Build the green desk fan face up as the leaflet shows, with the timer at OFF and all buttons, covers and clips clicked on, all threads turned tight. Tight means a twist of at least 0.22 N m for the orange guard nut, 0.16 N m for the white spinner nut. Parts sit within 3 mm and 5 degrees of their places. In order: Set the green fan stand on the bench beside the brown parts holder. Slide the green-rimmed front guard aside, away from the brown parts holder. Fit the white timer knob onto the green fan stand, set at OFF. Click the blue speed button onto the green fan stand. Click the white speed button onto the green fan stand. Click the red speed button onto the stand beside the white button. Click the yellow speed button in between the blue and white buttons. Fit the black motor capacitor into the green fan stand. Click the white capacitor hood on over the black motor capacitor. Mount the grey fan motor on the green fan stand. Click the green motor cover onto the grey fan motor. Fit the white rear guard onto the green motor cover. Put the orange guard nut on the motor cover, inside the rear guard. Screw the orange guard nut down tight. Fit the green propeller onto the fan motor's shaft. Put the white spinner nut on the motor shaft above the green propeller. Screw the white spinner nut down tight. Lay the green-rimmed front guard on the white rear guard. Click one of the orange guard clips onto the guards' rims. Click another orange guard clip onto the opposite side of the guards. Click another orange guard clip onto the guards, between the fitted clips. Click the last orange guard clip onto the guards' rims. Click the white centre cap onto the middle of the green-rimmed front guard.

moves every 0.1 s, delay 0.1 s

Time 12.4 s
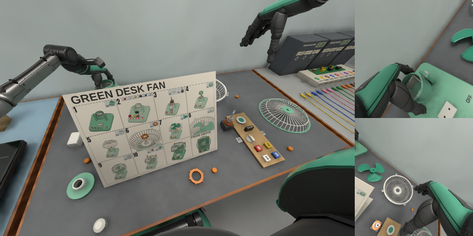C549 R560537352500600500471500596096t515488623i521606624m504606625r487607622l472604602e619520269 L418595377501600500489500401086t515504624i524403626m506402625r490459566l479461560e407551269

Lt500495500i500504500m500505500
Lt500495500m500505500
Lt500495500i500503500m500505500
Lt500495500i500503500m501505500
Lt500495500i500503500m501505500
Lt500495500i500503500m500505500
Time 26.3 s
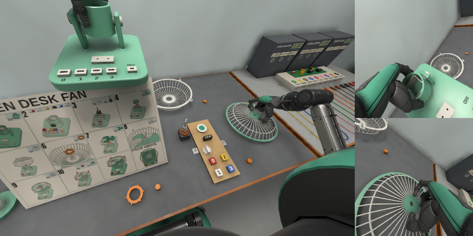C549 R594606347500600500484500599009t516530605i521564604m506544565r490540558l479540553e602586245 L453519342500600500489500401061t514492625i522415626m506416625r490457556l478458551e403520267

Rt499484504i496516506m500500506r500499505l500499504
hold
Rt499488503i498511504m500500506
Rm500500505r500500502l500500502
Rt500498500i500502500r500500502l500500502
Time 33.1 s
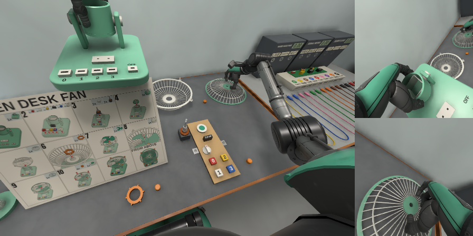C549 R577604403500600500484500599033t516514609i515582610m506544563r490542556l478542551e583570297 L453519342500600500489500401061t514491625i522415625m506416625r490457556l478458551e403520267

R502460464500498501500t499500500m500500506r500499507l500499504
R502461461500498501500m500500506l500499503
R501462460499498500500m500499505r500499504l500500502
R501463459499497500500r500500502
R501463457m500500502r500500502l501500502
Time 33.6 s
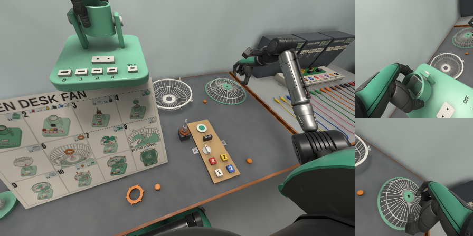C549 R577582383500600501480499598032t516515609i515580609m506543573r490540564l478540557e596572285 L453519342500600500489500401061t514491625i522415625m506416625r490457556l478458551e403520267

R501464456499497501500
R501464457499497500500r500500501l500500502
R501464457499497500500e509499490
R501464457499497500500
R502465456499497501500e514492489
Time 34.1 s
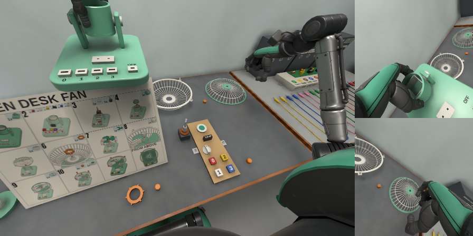C549 R577564361500600501476499597032t515515609i515580609m506544574r490540566l478540559e602572278 L453519342500600500489500401061t514491625i522415625m506416625r490457556l478458551e403520267

R502465456l501499501e523481483
R502465456499498500500e526475481
R501464456499497500500e524474482
R500464456499497500500e521475484
R500464457499497500500e518476485
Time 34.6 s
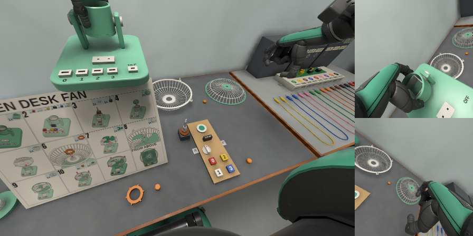C549 R577546340500600501472499596032t515515609i515580609m506544574r490540566l479539560e614561270 L453519342500600500489500401061t514491625i522415625m506416625r490457556l478458551e402520267

R501468461e515478486
R501473467e511481490 Li499534493
R501483478e507488493
R501492490e503494497
R500497498500499500500e501498499
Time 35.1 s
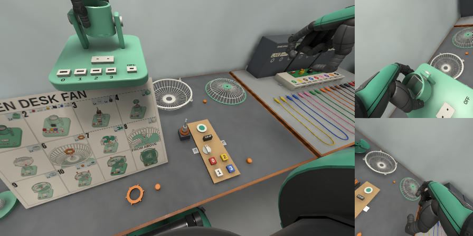C549 R578536327500600500471500596032t515515609i515580609m506544574r490540566l479539560e618554265 L453519342500600500489500401061t514491625i524415626m507415625r490457556l478458551e403520267

R500499499e501499499
hold
hold
hold
B498498495
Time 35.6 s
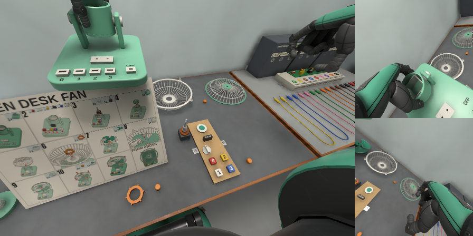C549 R577535326500600500470500595032t515515609i515580609m506544574r490540566l479539560e619554265 L453519342500600500489500401061t514491625i524415626m507415625r490457556l478458551e403520267

B494493484
B489487469
B484481454
B479475442
Lt510441476m499533490 B475471433
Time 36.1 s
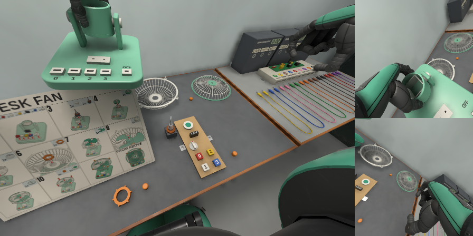C549 R578535326501600500470500595032t515515609i515580609m506544574r490540566l479539560e617553267 L452519342501600500489500401061t511491624i524415626m507415625r490457556l478458551e401520265

B473470428
B472470425
Lt509440475 B472470425
B473471429
B476474436
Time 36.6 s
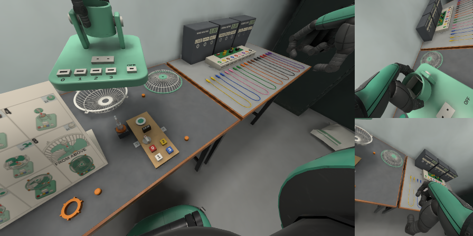C549 R577535326500600500470500595032t515515609i515580609m506544574r490540566l479539560e618554265 L453519342500600500489500401061t515491625i524415626m507416625r490457556l478458551e402520267

B481478446
R498499499 B486483459
B491489474
B496495489
hold
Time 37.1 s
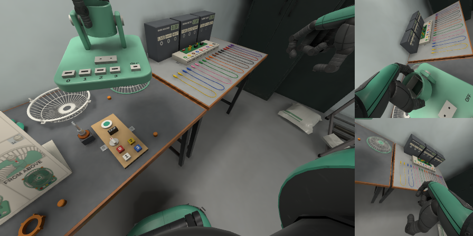C549 R577536327500600500470500595032t515515609i515580609m506544574r490540566l479539560e617554265 L453519342500600500489500401061t517492625i524415626m507416626r490457556l478458551e401520267

hold
hold
hold
hold
hold
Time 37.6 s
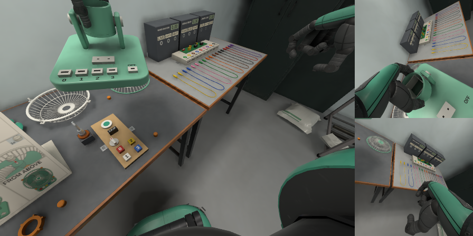C549 R578535327500600500470500595032t515515609i515580609m506544574r490540566l479539560e619554265 L452519342500600500489500401061t516492625i524415626m507416625r490457556l478458551e403520267

hold
hold
hold
hold
L507509505
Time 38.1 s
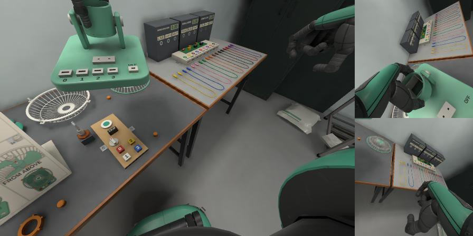C549 R578535327500600500470500595032t515515609i515580609m506544574r490540566l479539560e619554265 L453519342500600500489500401061t516492625i524415626m507416625r490457556l478458551e403520267

L512525513499500499500
L516539520498500499500
L517541522498500498500
L518543522
L518542521499500498500
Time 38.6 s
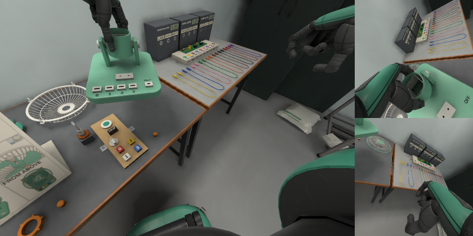C549 R578536327500600500470500595032t515515609i515580609m506544574r490540566l479539560e619554264 L459537351502600498489499401061t516492625i524415626m507416625r490457556l478458551e405527270

L518542521499501498500e513519507
L518543521499501498500e514517507
L518543522498500498500e517517507
L518543521498500498500e519517507
L517543520e520517507
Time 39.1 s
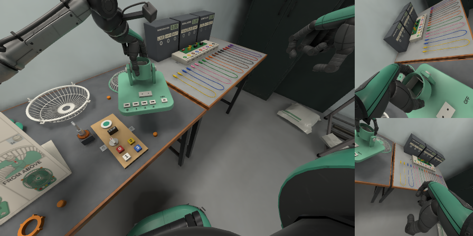C549 R578536327500600500470500595032t515515609i515580609m506544574r490540566l479539560e619554264 L469564364505600497488497401061t516492625i524415626m507416625r490457556l478458551e415540275

L516543519499500498500e520516505
L514542516e520515505
L511538512e517514502
L506526506499500499500e510510500
L502512501e504504500
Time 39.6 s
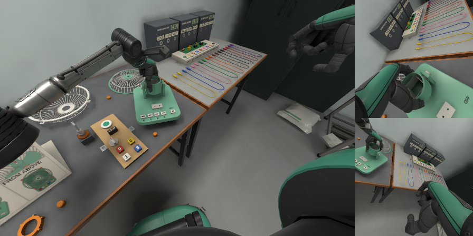C549 R578536327500600500470500595032t515515609i515580609m506544574r490540566l479539560e619554264 L475587371506600496488497401061t516492625i524415626m507416625r490457556l478458551e424548277

L500501499e501500500
hold
hold
hold
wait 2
L500493499
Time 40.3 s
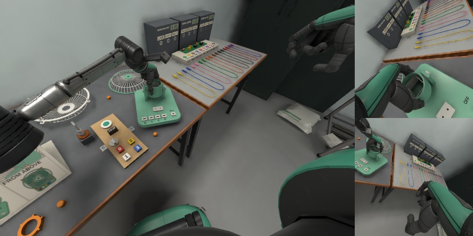C549 R578536327500600500470500595032t515515609i515580609m506544574r490540566l479539560e619554264 L475589372506600496488497401061t516492625i524415626m507416625r490457556l478458551e424549277

hold
L500494499
hold
hold
L499499497500500500500
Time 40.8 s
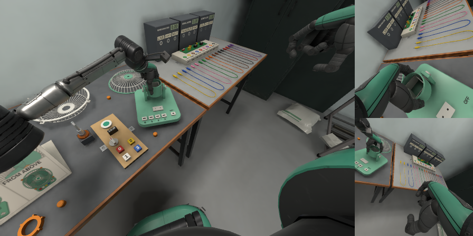C549 R578535327500600500470500595032t515515609i515580609m506544574r490540566l479539560e619554265 L475588372506600496488497401061t516492625i524415626m507416625r490457556l478458551e424549277

L499502496501500500500
L499505496
L500504498
L501504499
L501502499
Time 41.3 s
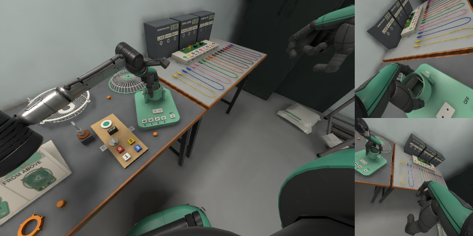C549 R578535327500600500470500595032t515515609i515580609m506544574r490540566l479539560e619554265 L475592371506600498488499401061t516492625i524415626m507416625r490457556l478458551e423551276

L501500498
L500498498499499499500
hold
hold
L500501499500500501500t506451486i497526496m499525494
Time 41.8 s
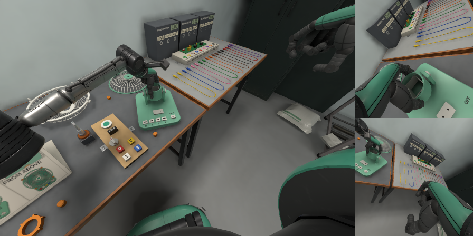C549 R578535327500600500470500595032t515515609i515580609m506544574r490540566l479539560e619554265 L475594371507600498489499401061t515492625i524415626m507416625r490457556l478458551e423552276

Lt502483499i499509500m500509499
Lt500501500i500499500m500499500
Li500499500m500499500
Lt500501500i500498500m500499500
L500500499t500501500i500498500m500498500
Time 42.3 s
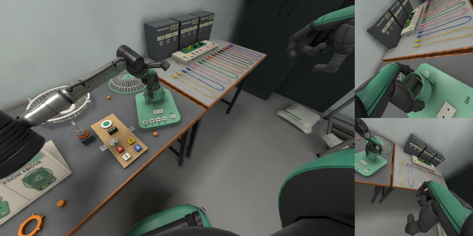C549 R577536327500600500470500595032t515515609i515580609m506544574r490540566l479539560e619554265 L475594372506600498489499401067t515495625i524412626m507413626r490457556l478458551e423552277

Lt500504499i500495500m500495500r500501501l500501501
Lt500509499i500490500m500489500r500503503l500500503
Lt500509499i499489500m500488499r500502506l500501504
Lt500505500m499493499r500501504l501503504
Lt500500501i500499500m499500500r500500503l501502504
Li500502500m500503501r500500502l501501504
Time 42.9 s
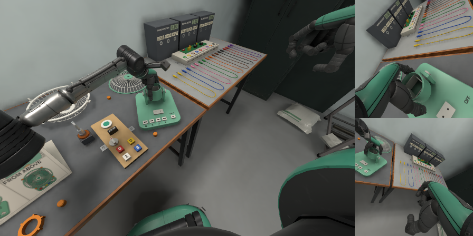C549 R577535327500600500470500595032t515515609i515580609m506544574r490540566l479539560e619554265 L475594371506600498489499401088t515504624i524400626m506401625r490460562l478461556e423552277

Li500503499m500503500r500500502
Lt500499500i500504500m500502500r500500502
Lt500499500r500500502l500500501
Li500501500r500500502
L500498500
L500489500501500501500
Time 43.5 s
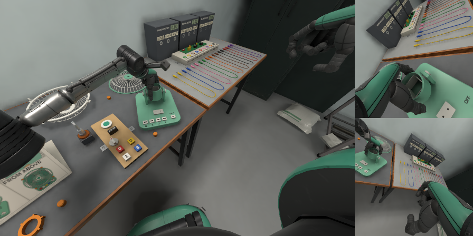C549 R577535327500600500470500595032t515515609i515580609m506544574r490540566l479539560e619554265 L475594371506600498489499401082t515502625i524405626m506405625r490460565l478461560e423552277

L501480500501500503500
L501475499501500505500
L500473498502501505500t500498500i500503500m500503500
L494471490501503503500t500492500i500508500m500508500e487487498
L488471479500506501500t500489500i500512500m500512500e473490491
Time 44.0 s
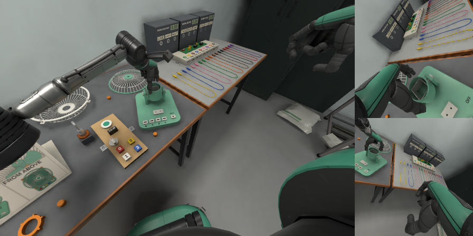C549 R577535327500600500470500595032t515515609i515580609m506544574r490540566l479539560e618554265 L475583371500600500488500401079t515501625i524407625m506406625r490460566l478461560e423547278

L480481466500510500500t500489500i500512500m500512500e461499482
L475493457500512499500t500489500i500512500m500512500e454507473
L472503452499514499500t500490500i500512500m500512500
L473509451499515500500t500490500i500512500m500512500
L473513452499515500500t500491500i500512500m500512500
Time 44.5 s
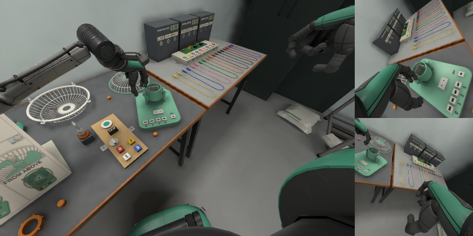C549 R578536327500600500470500595032t515515609i515580609m506544574r490540566l479539560e619554265 L462578349500600501466501406039t515482625i524428626m506428626r490460566l478461560e399549264

L473515453499516500500t500490500i500506500m500506500
L473516453499516500500t500493500
L474517453499515500500t501486496i499508498m500508497r500500499l500500499
L474519454499514499500t500498500i500502500m500502500r500500501l501500500
L475521455499513499500t500492498i499504499m500504499r499500500e477496452
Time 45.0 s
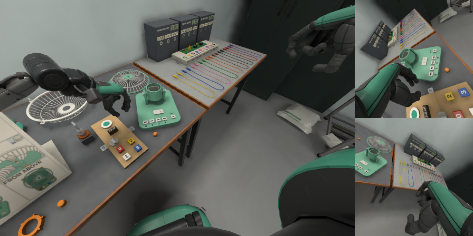C549 R577536327500600500470500595032t515515609i515580609m506544574r490540566l479539560e619554265 L449587325500600501443501418013t516467623i523439625m506439624r490460565l479461559e383552240

L478525461499511500500t502476491i498511496m499511495r500499498l500499498
L483527469499509500500t499500500i501500500m500501500r500500501l500500501
L490524482t499510503i501494502m500495502r500500501l500500501
L496517493499502500500
L499509499
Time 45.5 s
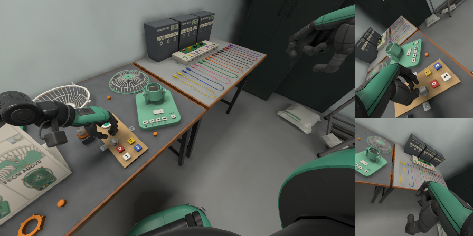C549 R578535327500600500470500595032t515515609i515580609m506544574r490540566l479539560e619554265 L442598312500600500433500426015t515468624i523437625m506438625r490460566l479461560e377552226

L500503500
hold
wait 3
L500501501
L500502502
hold
